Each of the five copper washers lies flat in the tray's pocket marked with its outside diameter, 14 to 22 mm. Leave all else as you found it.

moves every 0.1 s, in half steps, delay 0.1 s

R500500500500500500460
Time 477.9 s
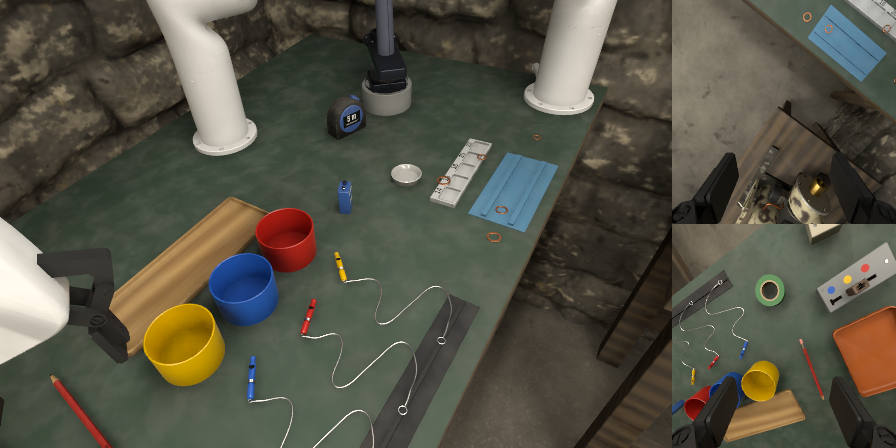C544 R443577290518598494412513454089e447491397 L607564353486599492495507600089e591478459

R509500507498498498460
R523502516494496497460 L500500500
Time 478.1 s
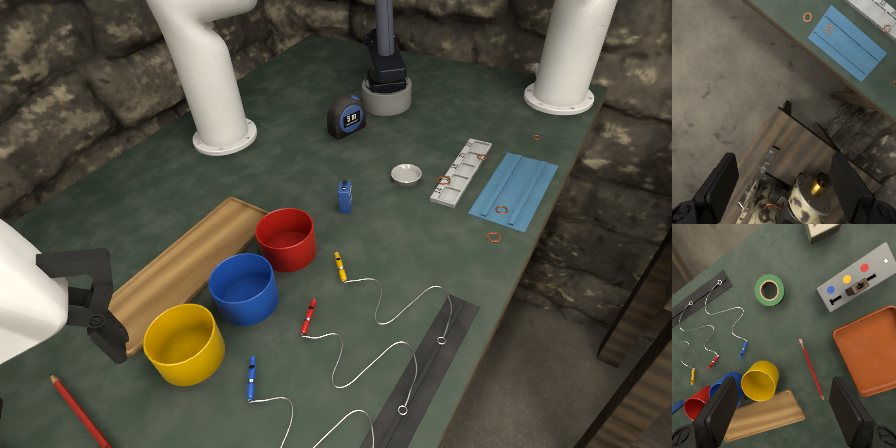C544 R443577291518598494412513454089e447492397 L607564353486599492495507600089e591478458

R543504530492494495500
R560508544489490493460
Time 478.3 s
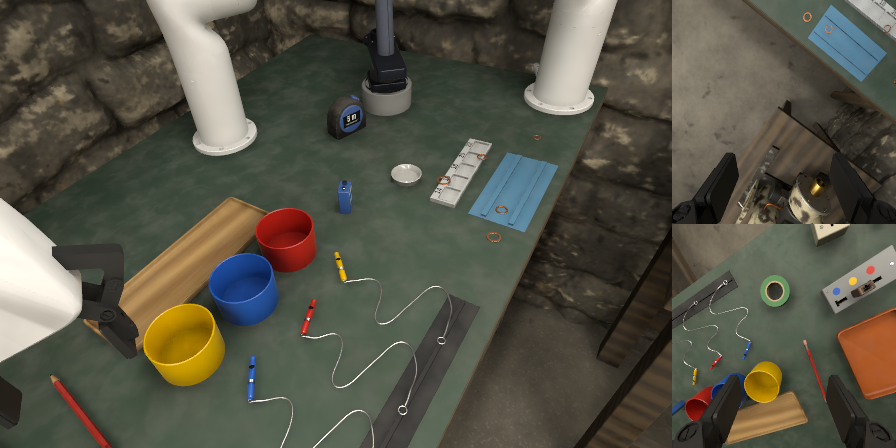C544 R446577293520598492413513452080e447490399 L607564353486599492495507600089e591478458

R571510553487490493460
R584512563487490491500
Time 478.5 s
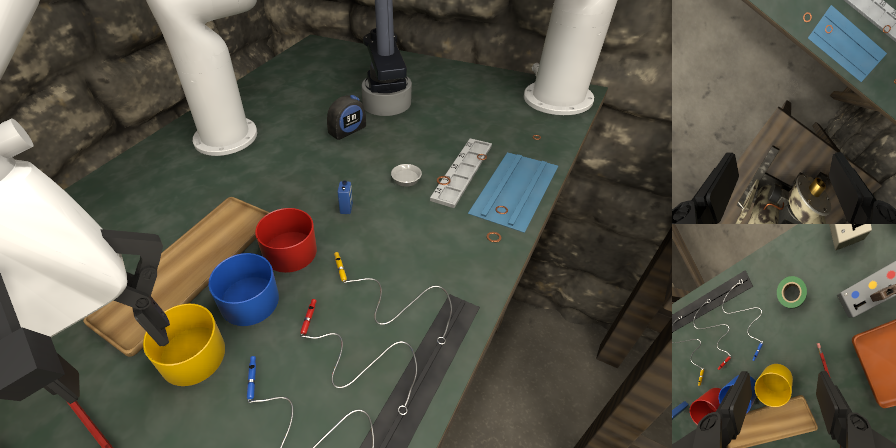C544 R451578296522597490415514449067e447487404 L607564353485599492495507600089e591478458

R594512568489490491500
R590514567487490493500
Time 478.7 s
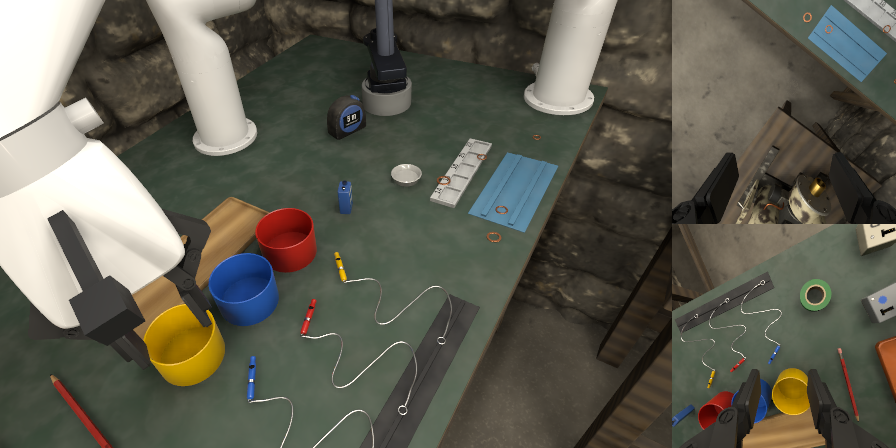C544 R462579305527595485418514444045e446484411 L607564353485599492495507600089e591478458

R592514567487488493500
R594518570487488491500
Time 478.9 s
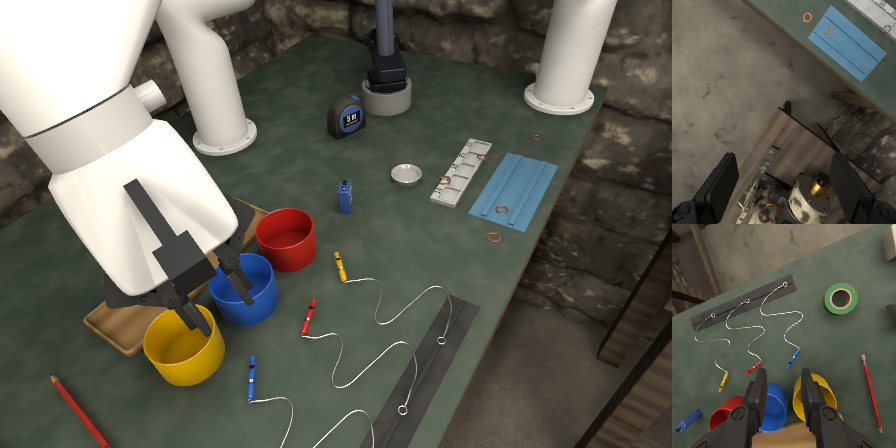C544 R471581311530594482421514441036e445481417 L607564353485599492495507600089e591478458

R592516567487490491500
R592518569489490491500
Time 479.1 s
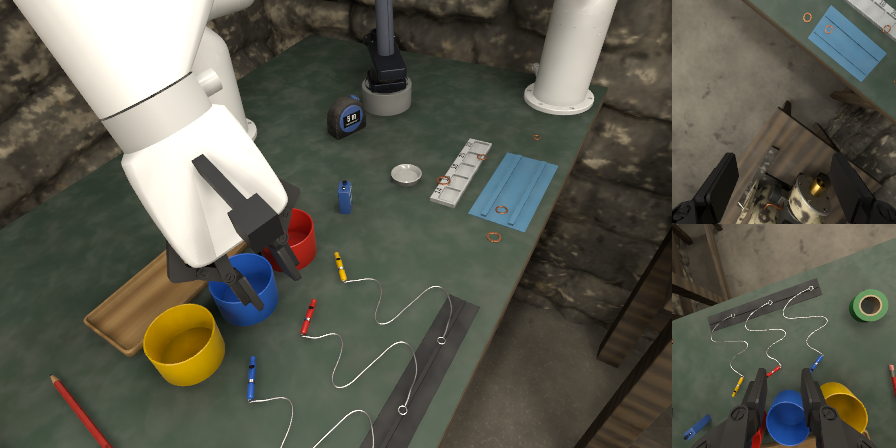C544 R479582317533592479423513438036e444480422 L607564353485599492495507600089e591478458

R592518567489490493500
R590518565487490493500
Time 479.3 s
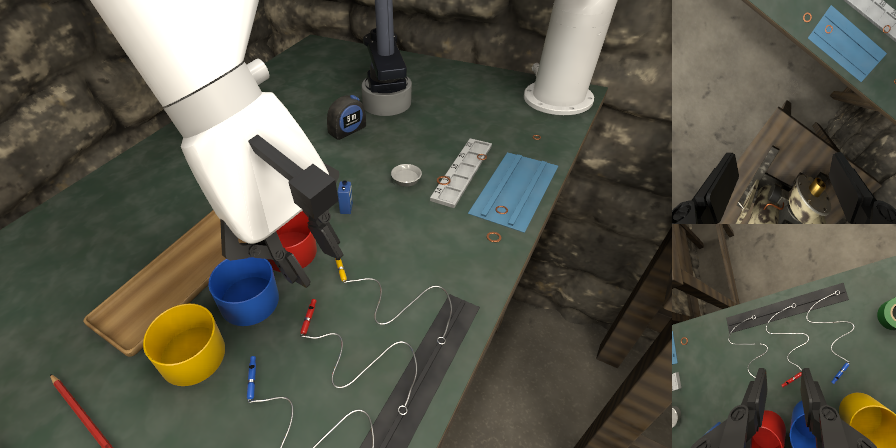C544 R489584324537590477426513434036e443479425 L607564353485599492495507600089e591478458

R594520568487490491500
R590522567487490491500
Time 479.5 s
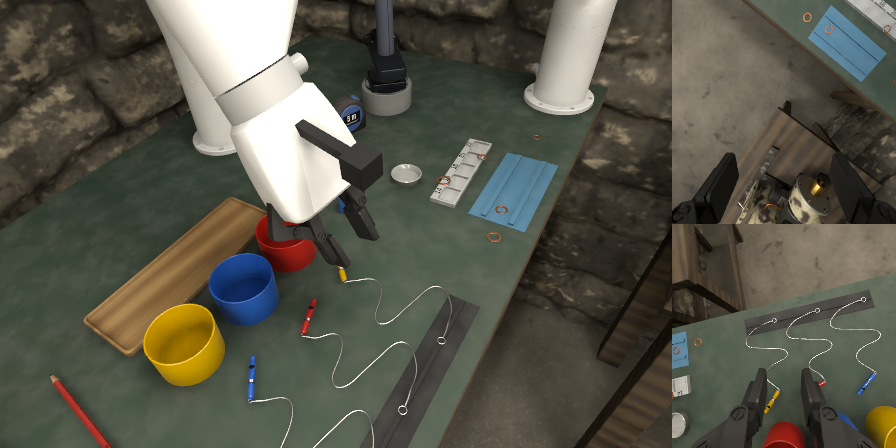C544 R501586333541587474430512430036e444479427 L607564353485599492495507600089e591478458

R590524567487490491500
R592524567487490493500
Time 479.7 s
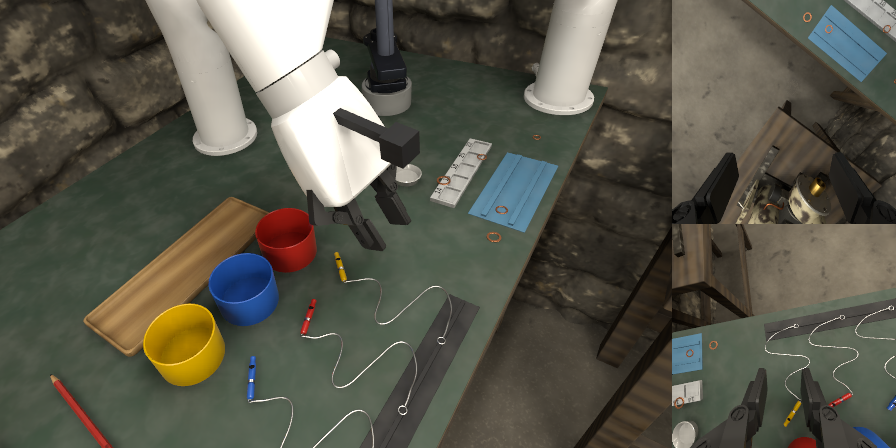C544 R507588338544585472432511428036e446479428 L607564353486599492495507600089e591478458

R588526565487490493500
R584526563489490493500
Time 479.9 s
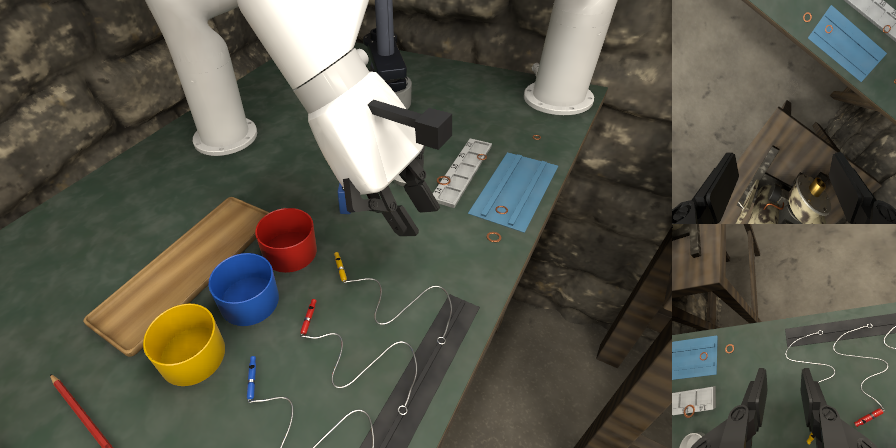C544 R519591347548582469436509424036e449479428 L607564353486599492495507600089e591478458

R582530562491492493500e553514491
R584532563489490493500e558516500
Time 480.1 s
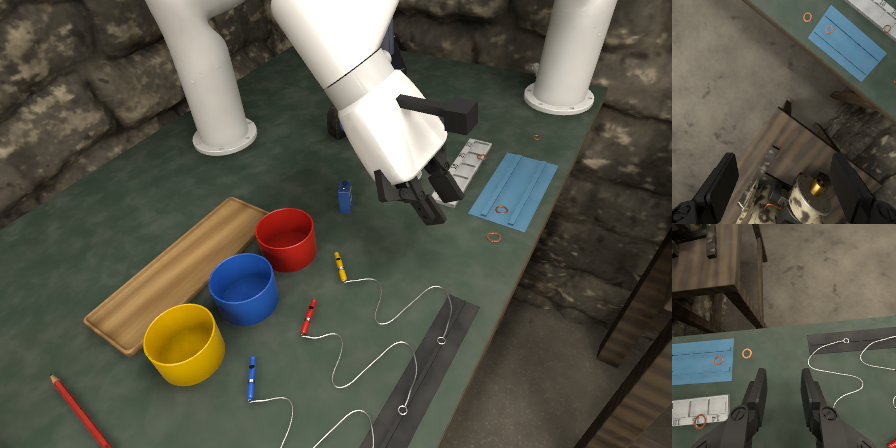C544 R527594353552579467439508421036e454480426 L607564353486599492495507600089e591478458

R584536565489490493500
R582538560489490491500
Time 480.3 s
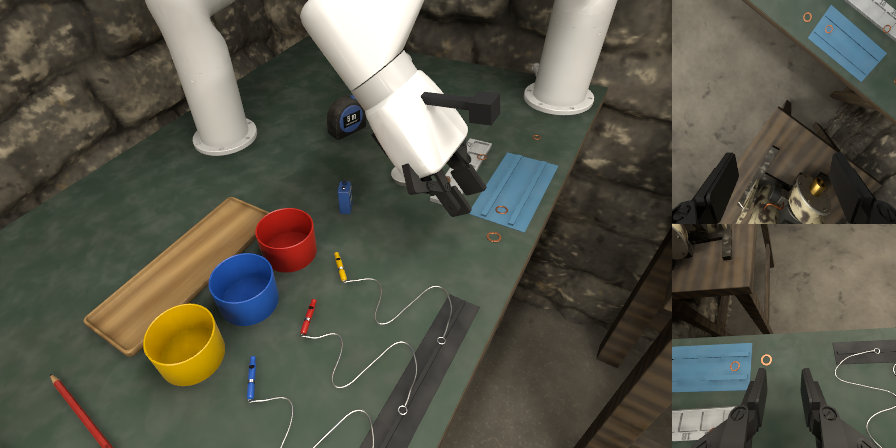C544 R534596359554577466441506419036e460482426 L607564353486599492495507600089e591478458

R578540560489490491500e565524535
R564538548487490493500e562524546
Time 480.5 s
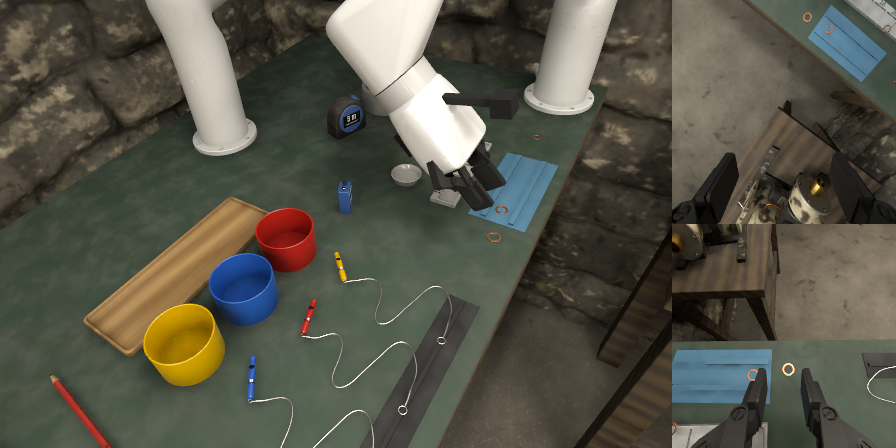C544 R545602366559573465445504416036e466484427 L607564353486599492495507600089e591478458

R547530537487490493500e550522545
R526524519491494493500e533518531
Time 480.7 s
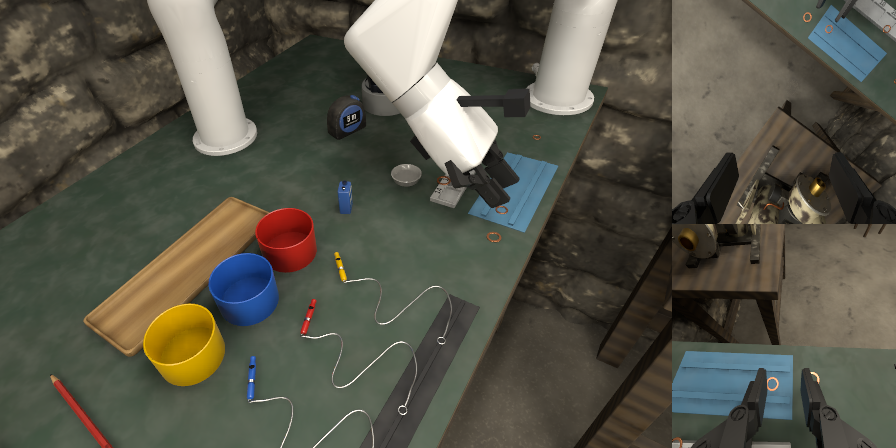C544 R551605371562570464448501414036e473487432 L607564353485599493495507600089e591478458

R515518514496496496500e520512520
R506508505498498498500
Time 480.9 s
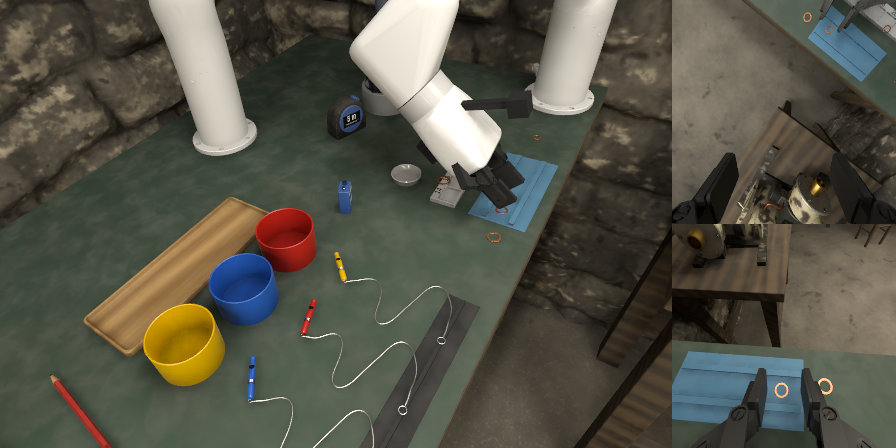C544 R554608373564567463450500413036e477489436 L607564353485599492495507600089e591478458

hold
hold
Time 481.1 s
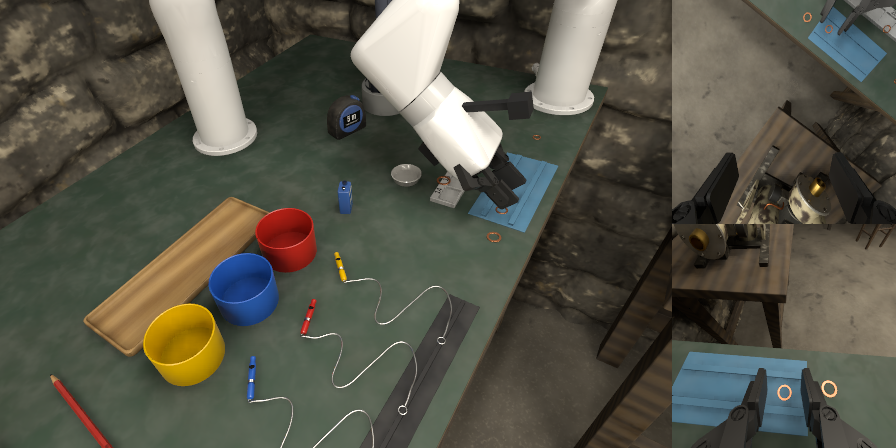C544 R554608374565567463451500413036e478489437 L607564353486599492495507600089e591478458

hold
R498510500
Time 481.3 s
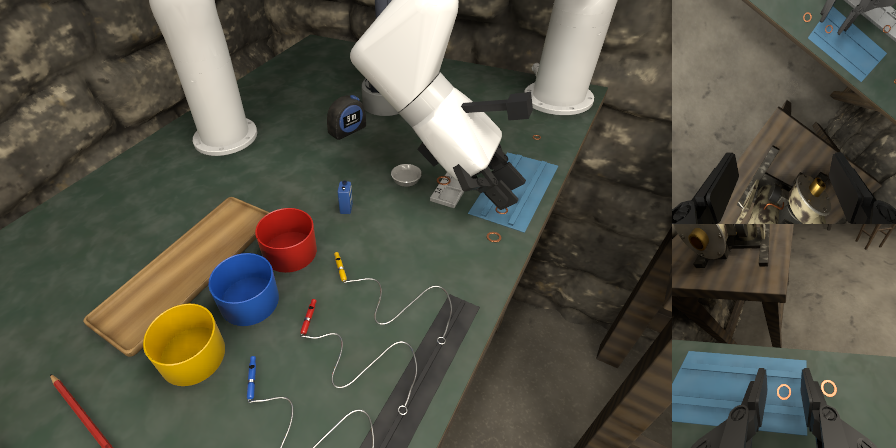C544 R554608374565567463451500413036e478489437 L607564353486599492495507600089e591478458

R496520500
R496524500e521514512
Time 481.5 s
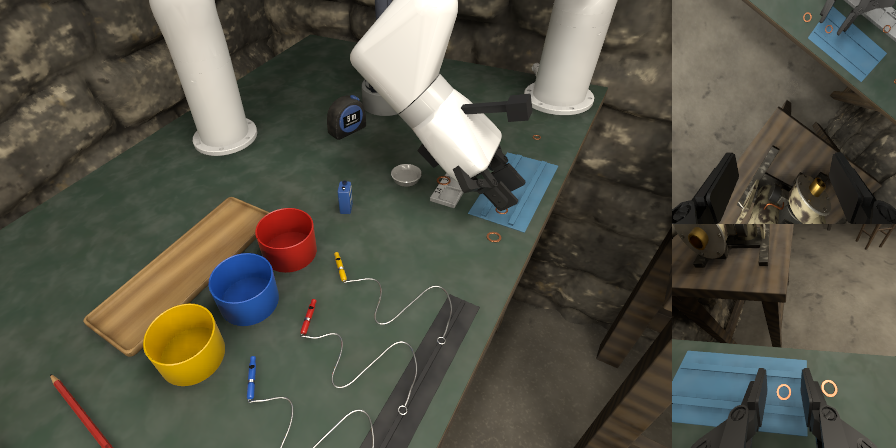C544 R554610373565567463451500413036e479490437 L607564353486599492495507600089e591478458

R498518500e519514516
R500516502e517512514
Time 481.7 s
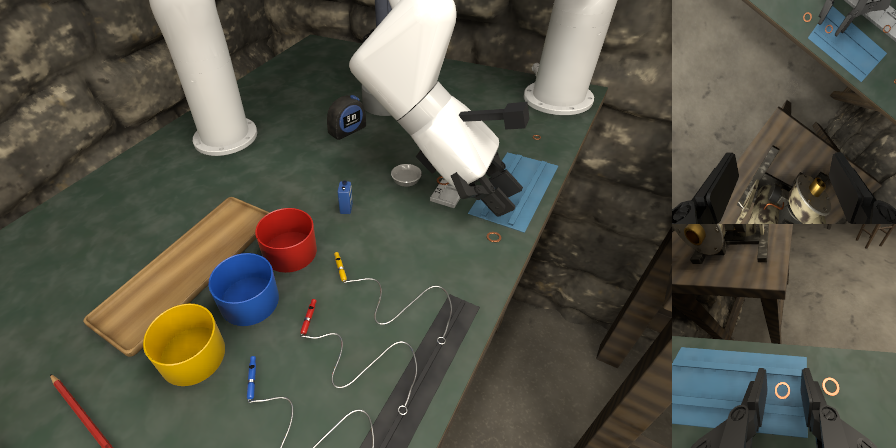C544 R554612373565567463451500413036e481491438 L607564353486599492495507600089e591478458

R498512498e513510511
hold
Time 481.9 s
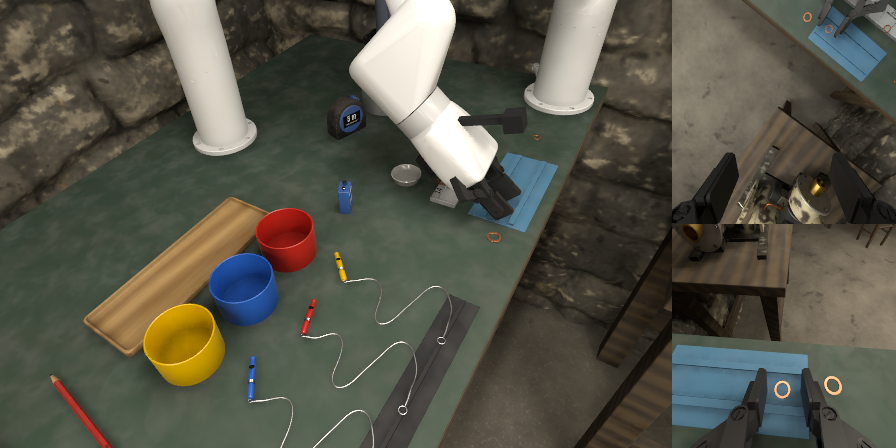C544 R554613373565567463451500413036e482492439 L607564353486599492495507600089e591478458

hold
R502502500
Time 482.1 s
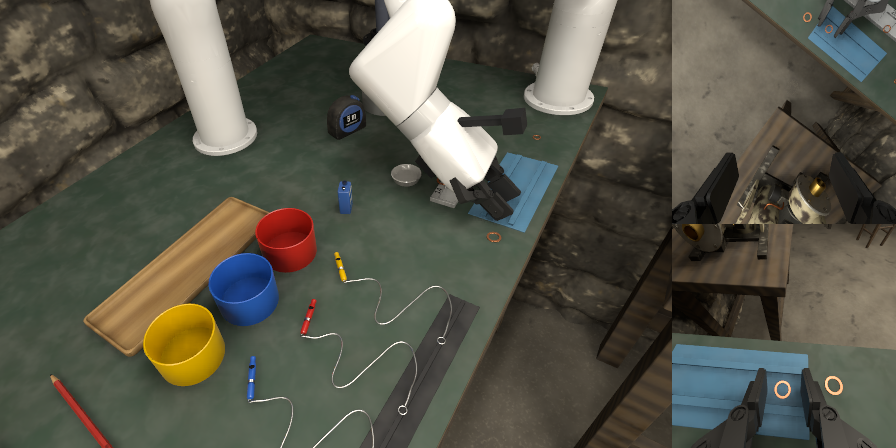C544 R554614373565567463451500413036e483493440 L607564353486599492495507600089e591478458

R502500500e505504509
R502502500e507506513
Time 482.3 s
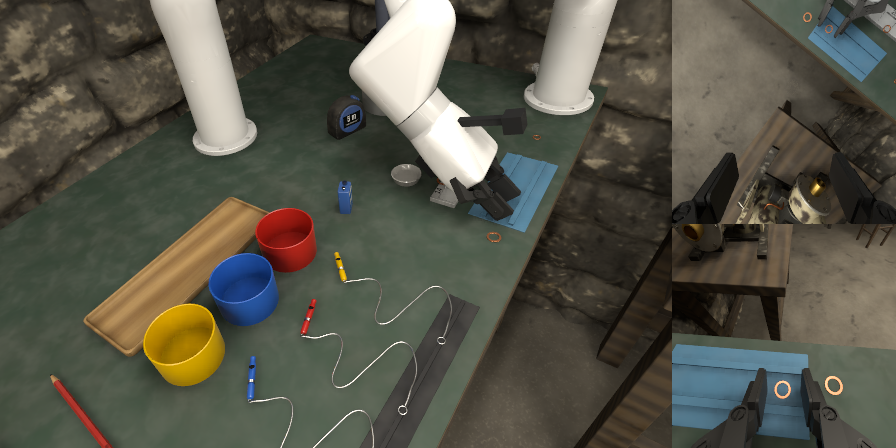C544 R554614373565567463451500413036e483493440 L607564353486599492495507600089e591478458

Re507506511
R502504498
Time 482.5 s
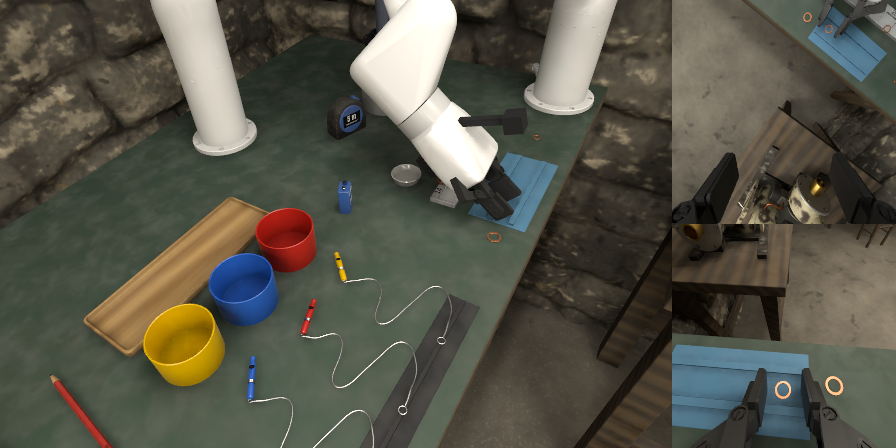C544 R554613373565567463451500413036e483493442 L607564353486599492495507600089e591478458

hold
hold
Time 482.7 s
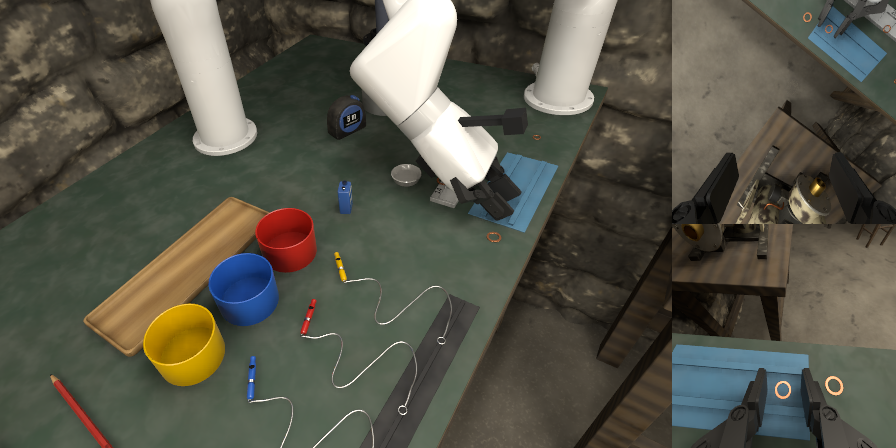C544 R554614373565567463451500413036e484493442 L607564353486599492495507600089e591478458

R502504498500500500490
R502504498500500500490
R502504498500500500490
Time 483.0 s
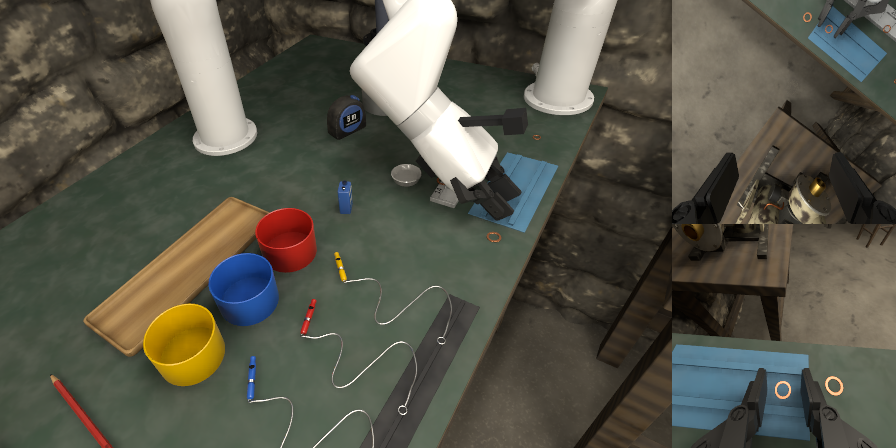C544 R554613373565567463451500413036e484493442 L607564353486599492495507600089e591478458

R502504500500500500481
hold
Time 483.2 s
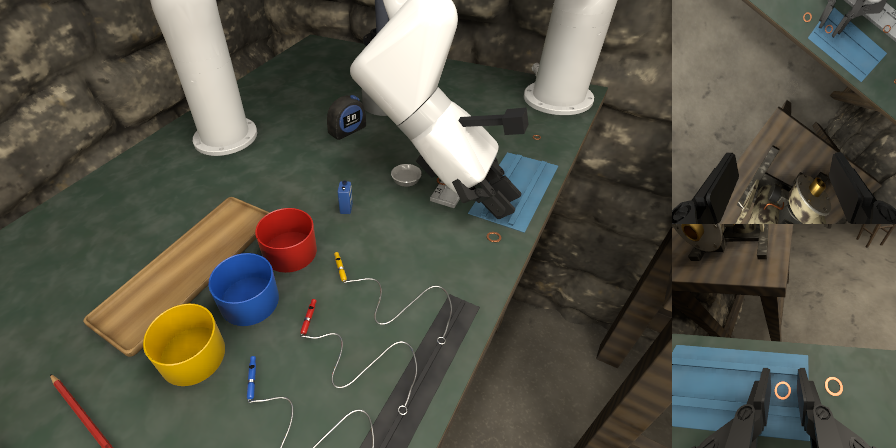C544 R554613373565567463451500413027e484493442 L607564353486599492495507600089e591478458

hold
hold
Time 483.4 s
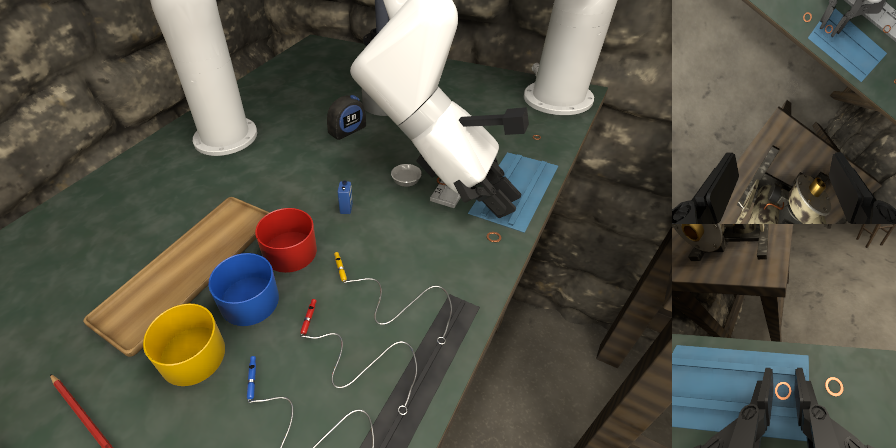C544 R554613373565567463451500413019e484494442 L607564353486599492495507600089e591478458

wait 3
R500496500
R498486504
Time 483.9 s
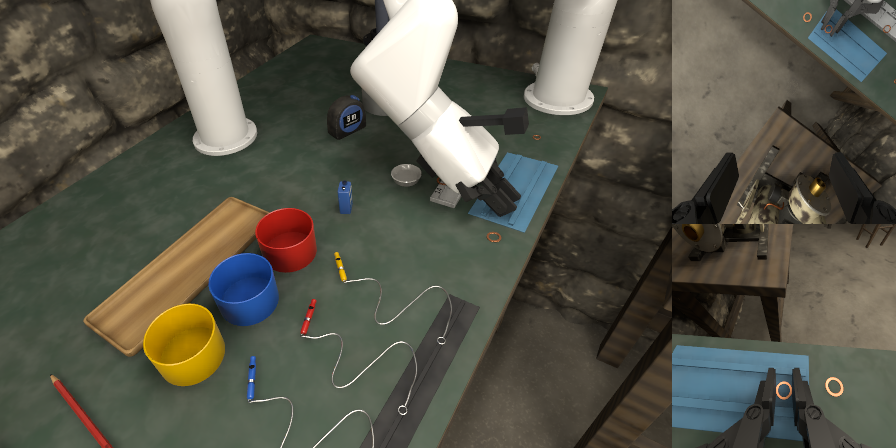C544 R554613373565567463451500413017e484494442 L607564353486599492495507600089e591478458

R492470519500498500500e474480516
R484466541502496502500e461474526
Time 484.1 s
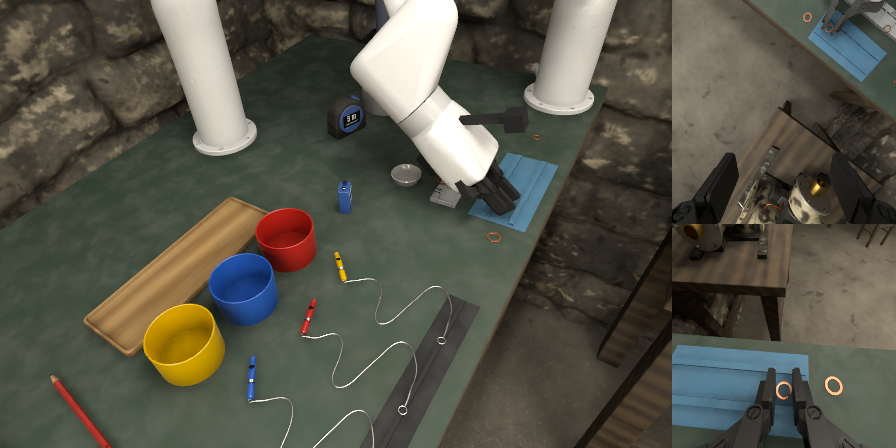C544 R554612374565567463451500413017e483493442 L607564353486599492495507600089e591478458

R475474570502494504500e454474540
R467488585502496504500e455480554
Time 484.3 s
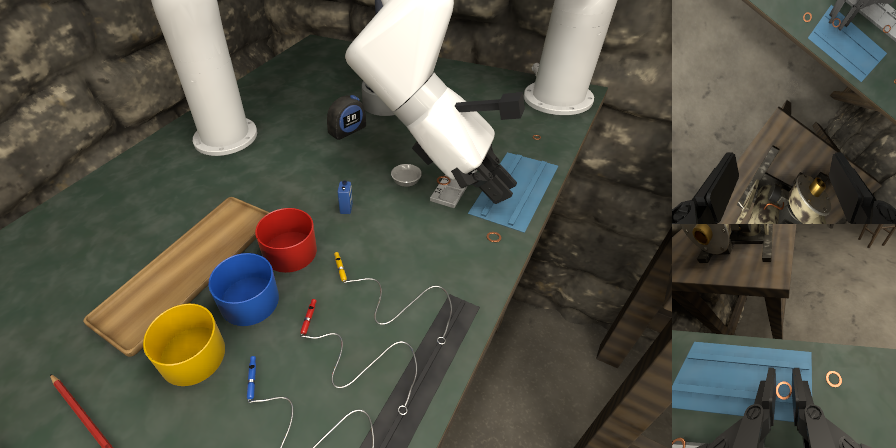C544 R552609378565568465452500412017e479490445 L607564353485599492495507600089e591478458

R469504585502494504500e468492559
R476512564502496502500e482502557
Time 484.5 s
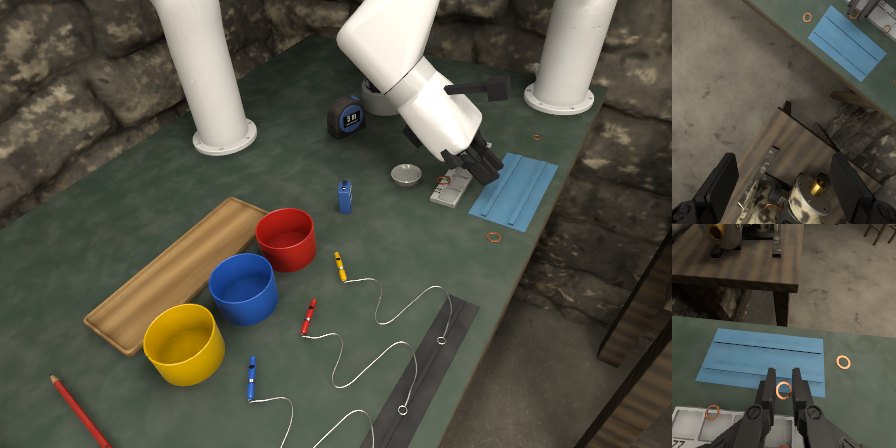C544 R549607387564569467454500411017e474488450 L607564353485599493495507600089e591478458

R484516541502498502500e496508544
R492516523500498502500e503510528
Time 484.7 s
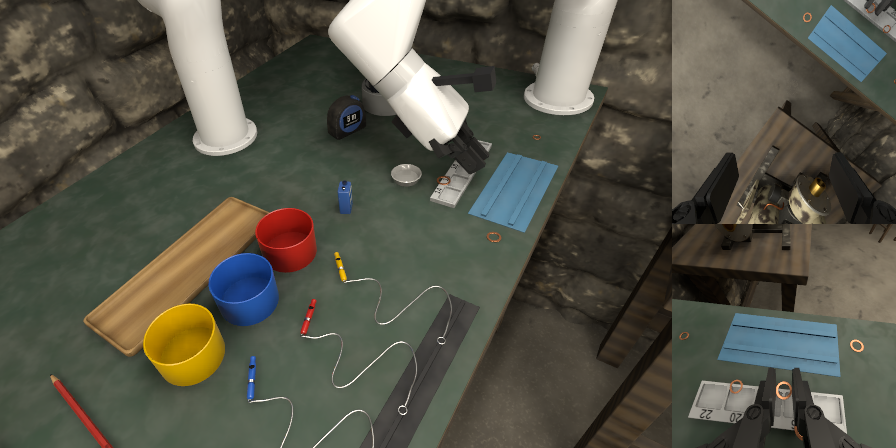C544 R547608392564570468456500410017e471487456 L607564353485599493495507600089e591478458

R497510508e505508515
Re501504506
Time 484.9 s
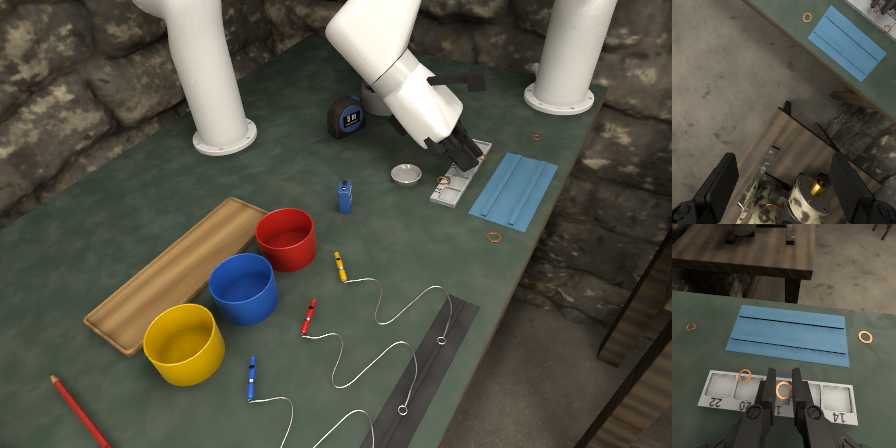C544 R545610396564570469456500410017e472489459 L607564353485599493495507600089e591478458

R500500500
hold
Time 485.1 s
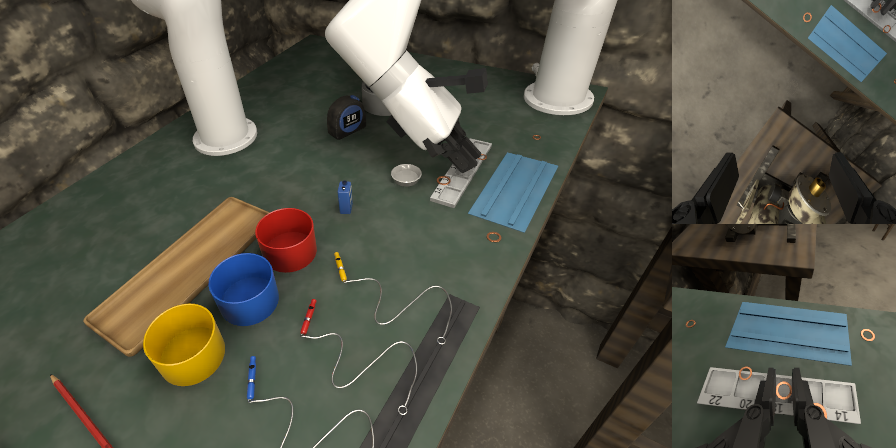C544 R545610397564570469456500410017e472489460 L607564353486599492495507600089e591478458

hold
R502504504
R503506506
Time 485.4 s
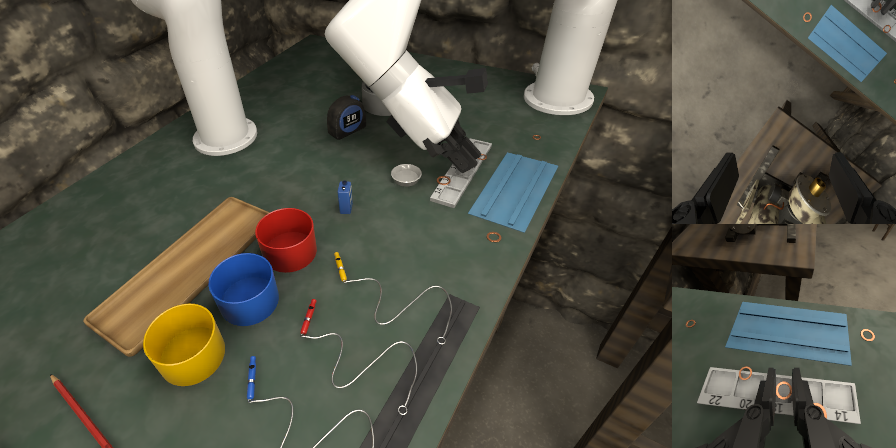C544 R545610397564570469456500410017e472489460 L607564353486599492495507600089e591478458

R505508507
R504506502
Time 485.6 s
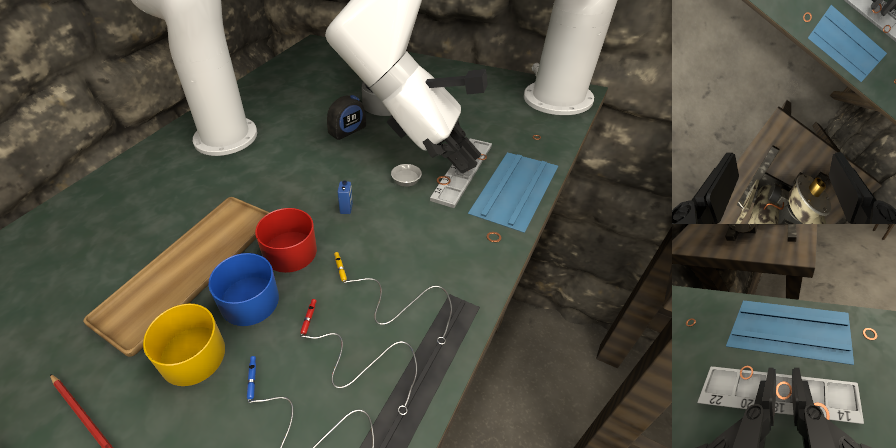C544 R545611397564570469456500410017e473489460 L607564353486599492495507600089e591478458

R502504502
R500502500
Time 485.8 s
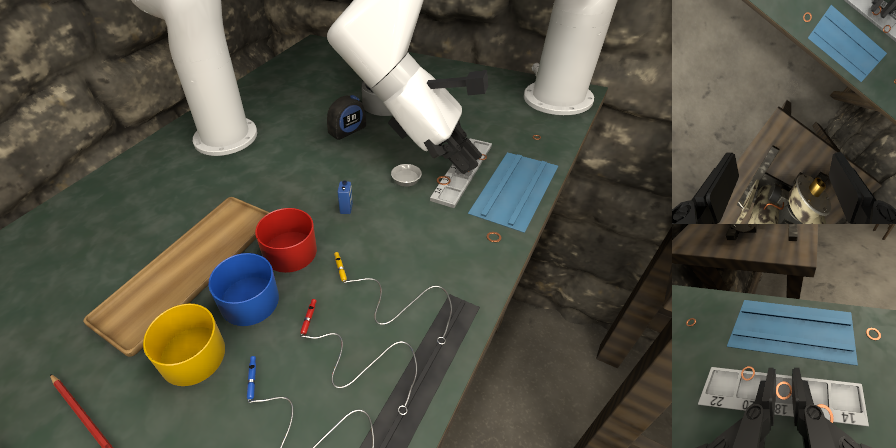C544 R546612398564570469456500410017e473490461 L607564353486599492495507600089e591478458

hold
hold
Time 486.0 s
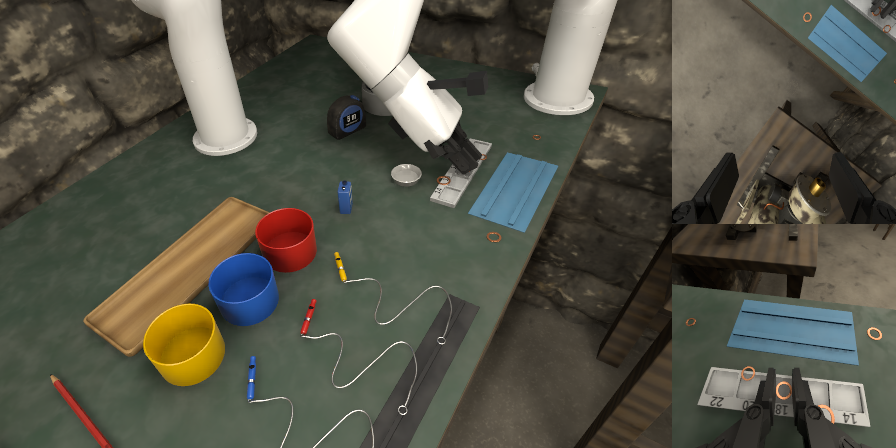C544 R546612398564570469457500410017e473490461 L607564353486599492495507600089e591478458

hold
R500500500500500500511
hold
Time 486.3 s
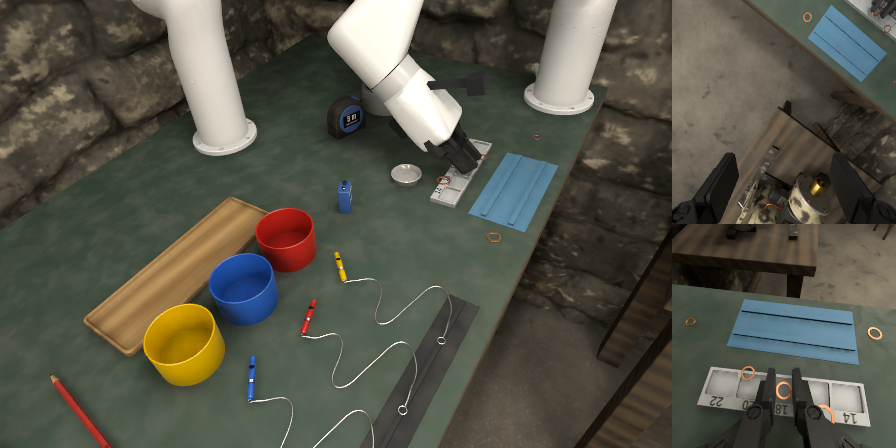C544 R546612398564570469456500410017e474490461 L607564353486599492495507600089e591478458

hold
hold
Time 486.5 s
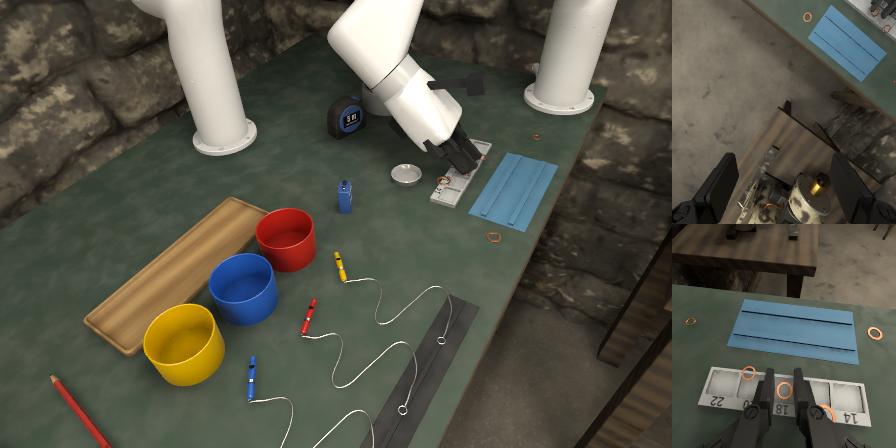C544 R546612398564570469456500410020e474490461 L607564353486599492495507600089e591478458

hold
hold
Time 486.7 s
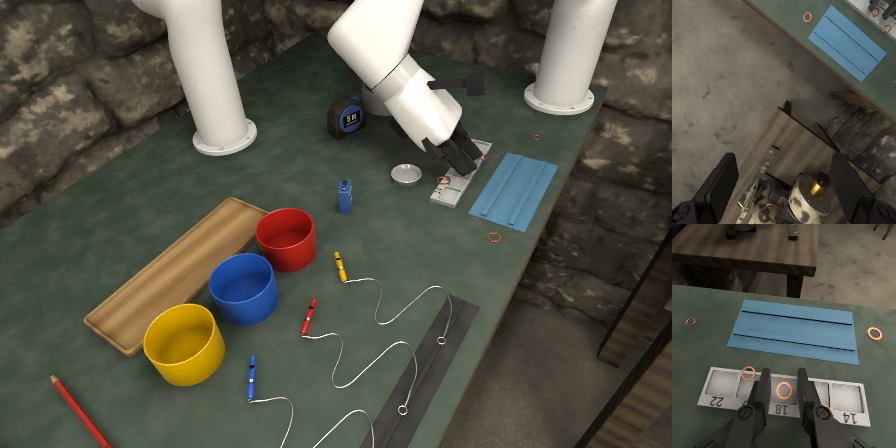C544 R546612398564570469456500410028e474490461 L607564353486599492495507600089e591478458

R500496500
R498490500e492496501
R491482493e484492502
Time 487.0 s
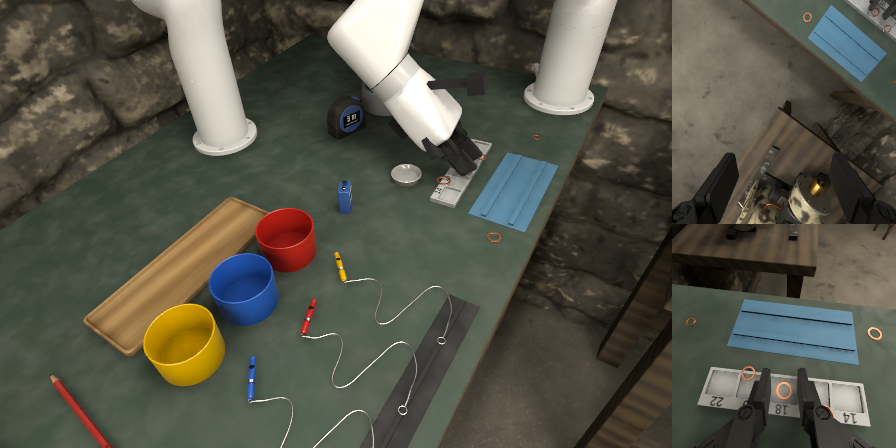C544 R546612398564570469457500410028e473490461 L607564353486599492495507600089e591478458

R475478484e476486496
R462482474500502498500
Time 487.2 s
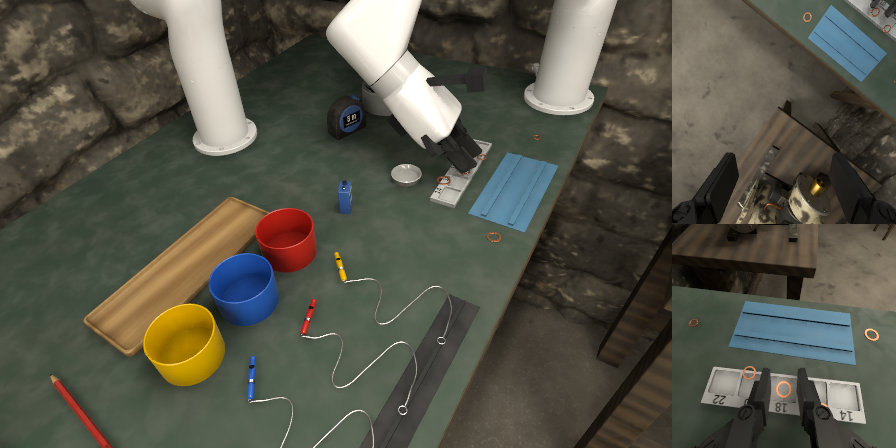C544 R545610397564570469457500410028e472489461 L607564353486599492495507600089e591478458

R457494472
R462506476
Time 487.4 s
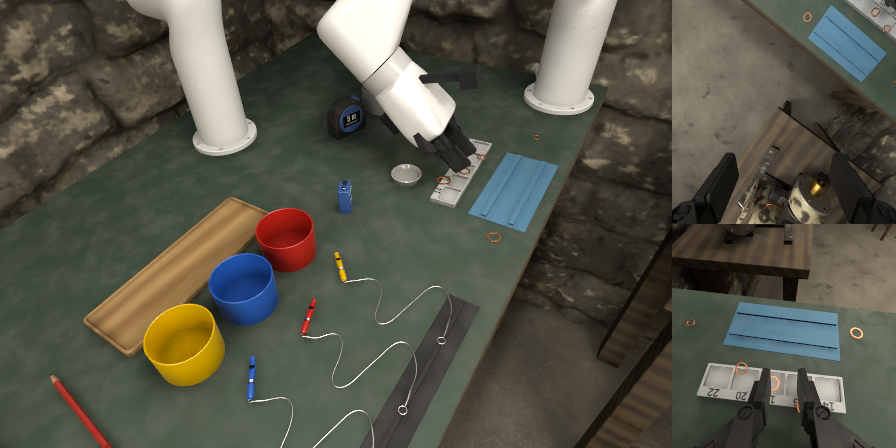C544 R541608395564570469456500410028e469487460 L607564353486599492495507600089e591478458

R475510484500502500500
R489508491
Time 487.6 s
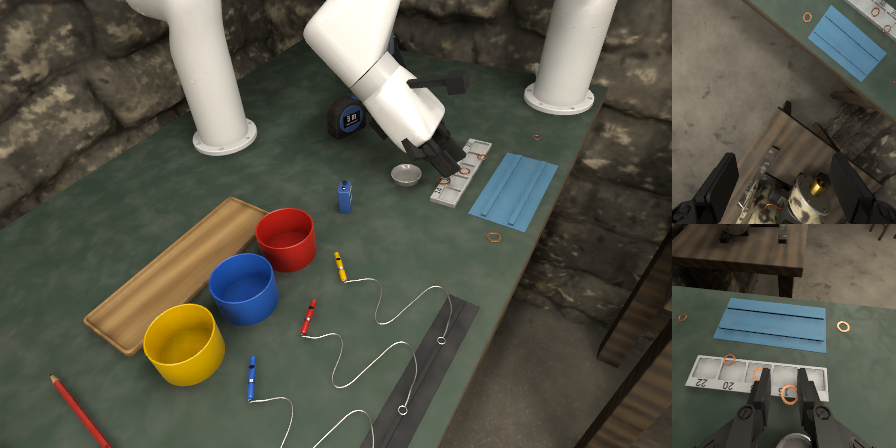C544 R537608392564570469456500410028e468486458 L607564353486599492495507600089e591478458

hold
hold
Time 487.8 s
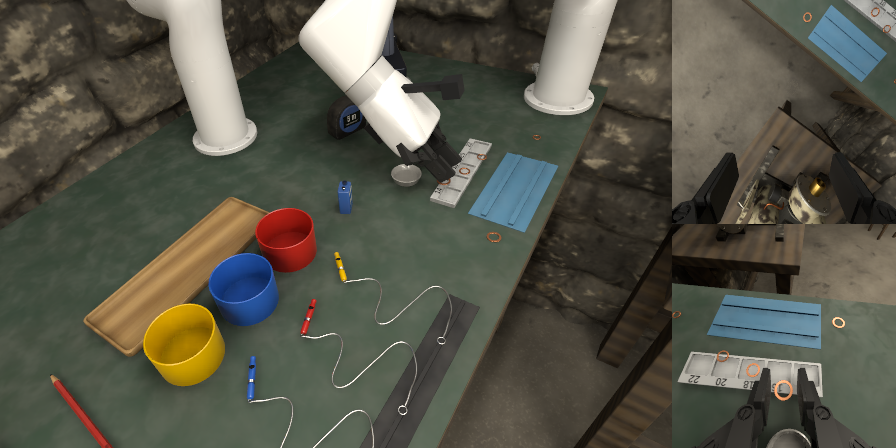C544 R536609391564570468455500411028e468487458 L607564353486599492495507600089e591478458

R500500500
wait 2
R502506502
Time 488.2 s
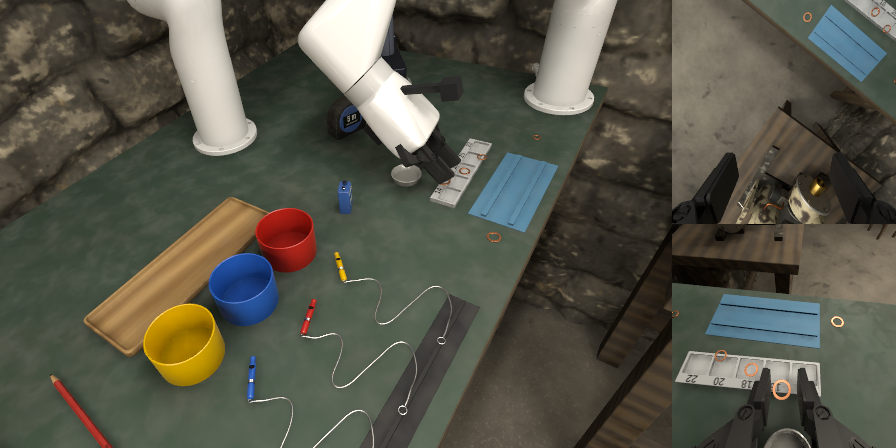C544 R535609391564570468455500411028e468487458 L607564353486599492495507600089e591478458

R502512502
R502512502
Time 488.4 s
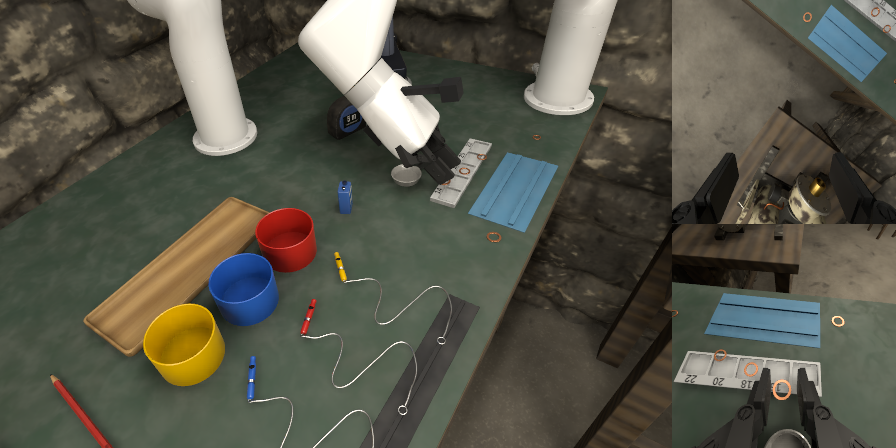C544 R535610391564570468455500411028e469487459 L607564353486599492495507600089e591478458

R502510502
R502508502
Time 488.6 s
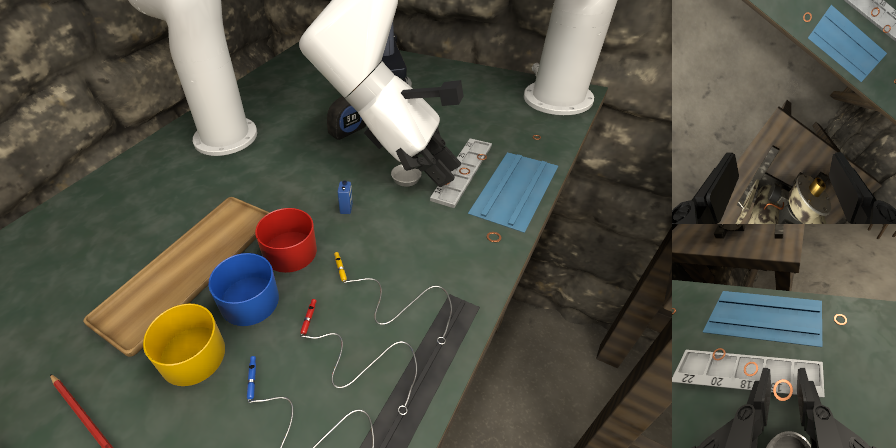C544 R536611391564570468455500411028e470488460 L607564353486599492495507600089e591478458

R500506500
R500504500
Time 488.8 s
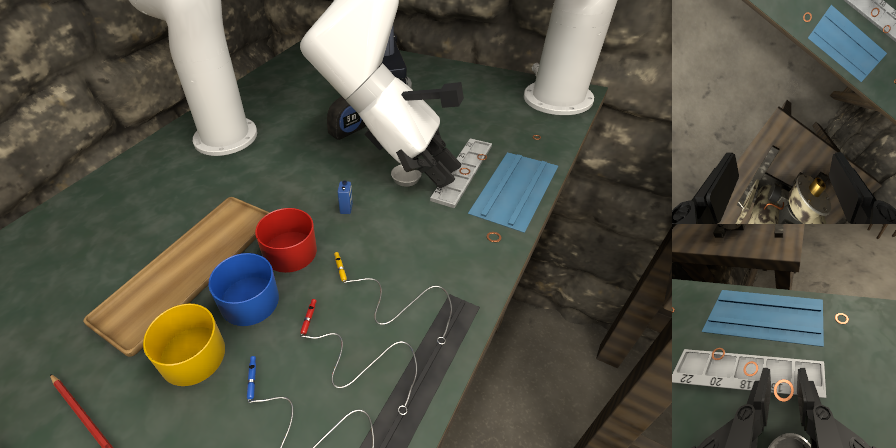C544 R536612391564570468455500411028e471489460 L607564353486599492495507600089e591478458

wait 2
R500504502500500500490
R500504502500500500490
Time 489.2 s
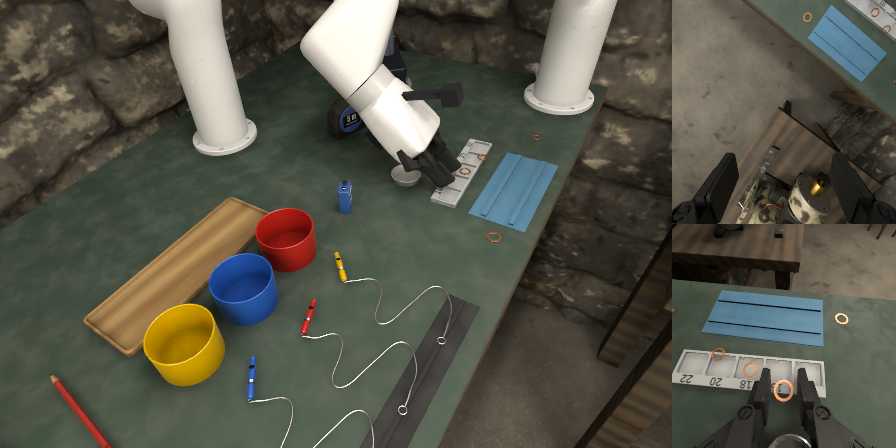C544 R536612391564570468455500411028e471489460 L607564353486599492495507600089e591478458

R500504500500498500490
hold
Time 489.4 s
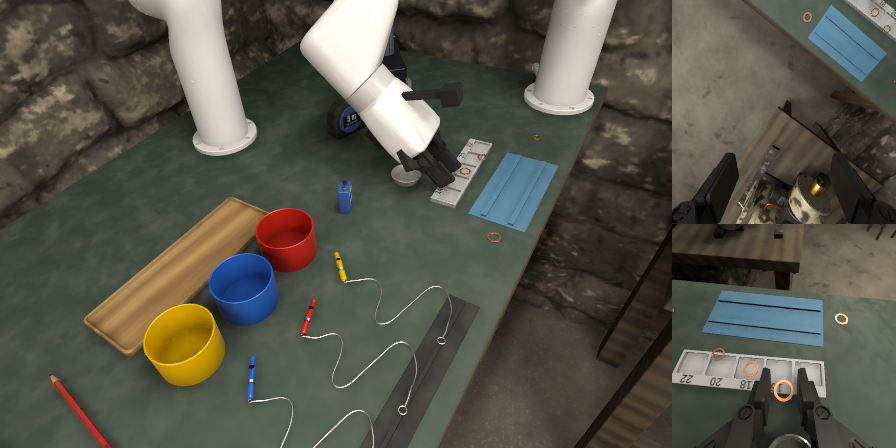C544 R536612391564570468455500411028e471489461 L607564353486599492495507600089e591478458

R498506502500500500494
R498506502500500502497
